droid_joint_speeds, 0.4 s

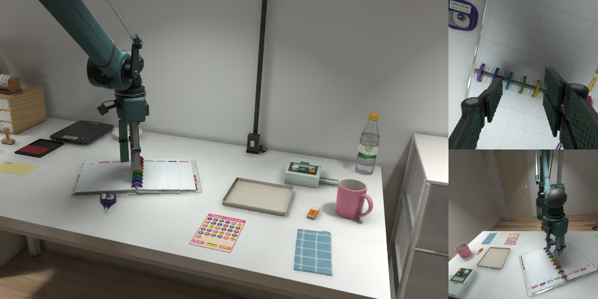R joints -48 51 129 0 90 51, 692 731 80, 0 0 -100, 6 100 0, 61. Torso joints 148. Camera 320 -523 653, 45 81 -38, 88 -47 4

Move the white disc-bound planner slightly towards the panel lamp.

[0.01, 0.11, -0.08, 0.00, 0.01, 0.59, 0.61, 0.000]
